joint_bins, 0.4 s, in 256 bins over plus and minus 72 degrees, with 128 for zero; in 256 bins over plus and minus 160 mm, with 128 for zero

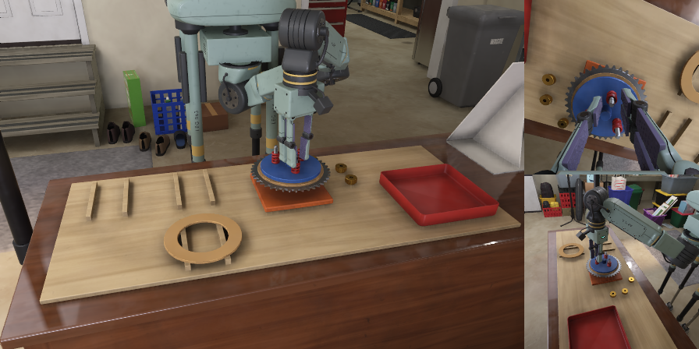R joints -39 115 74 70 71 112 -57, 778 4 121, 0 0 -100, 33 -94 0, 29. Torso joints 603. Base. Camera 1520 -257 520, -84 21 -50, 24 97 1

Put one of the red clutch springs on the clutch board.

127 126 129 132 129 126 127 28 128 128 128 128
